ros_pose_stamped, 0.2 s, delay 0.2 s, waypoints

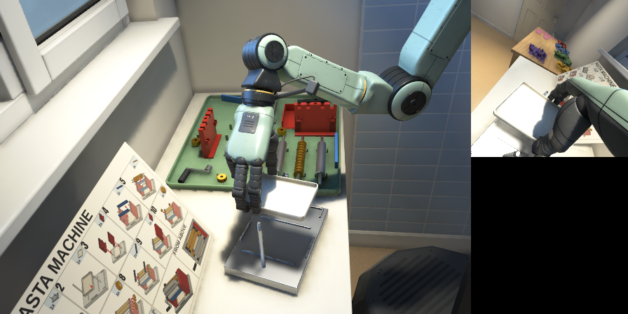R 171 554 166, -1 -1 -100, -52 86 -1, 94, tips 20 0 149, 31 113 150, 8 113 150, -14 52 67. Base. Camera -371 912 720, 70 -40 -59, -56 -82 -11
pose: {position: {x: 0.1713, y: 0.5536, z: 0.1661}, orientation: {x: 0.267, y: -0.964, z: 0.005, w: 0.008}}
gripper: {position: 0.0935}
thumb: {thumb_x: 0.0202, thumb_y: 0.0003, thumb_z: 0.1487}
index: {index_x: 0.0310, index_y: 0.1128, index_z: 0.1500}
middle: {middle_x: 0.0084, middle_y: 0.1129, middle_z: 0.1499}
ring: {ring_x: -0.0136, ring_y: 0.0521, ring_z: 0.0671}
base: {forward: 0.0000, left: 0.0000, turn_left: 0.000}

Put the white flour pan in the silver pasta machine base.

pose: {position: {x: 0.1715, y: 0.5537, z: 0.1549}, orientation: {x: 0.266, y: -0.964, z: 0.005, w: 0.008}}
gripper: {position: 0.0798}
thumb: {thumb_x: 0.0225, thumb_y: 0.0383, thumb_z: 0.1466}
index: {index_x: 0.0296, index_y: 0.0925, index_z: 0.1508}
middle: {middle_x: 0.0079, middle_y: 0.0942, middle_z: 0.1487}
ring: {ring_x: -0.0136, ring_y: 0.0512, ring_z: 0.0670}
base: {forward: 0.0012, left: 0.0000, turn_left: 0.000}
